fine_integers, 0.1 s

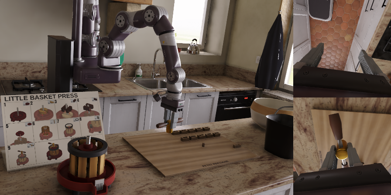R 207 -553 176, 1 0 -100, -23 97 0, 30. L 190 414 355, 0 0 -100, 0 100 0, 94. Base. Camera -547 -1570 623, 50 83 -26, 86 -50 10
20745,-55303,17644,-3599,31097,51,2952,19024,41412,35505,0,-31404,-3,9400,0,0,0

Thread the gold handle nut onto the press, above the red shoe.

15324,-56222,19549,-4424,31075,29,0,19000,41423,35507,-1,-31404,4,9400,1,-1,0
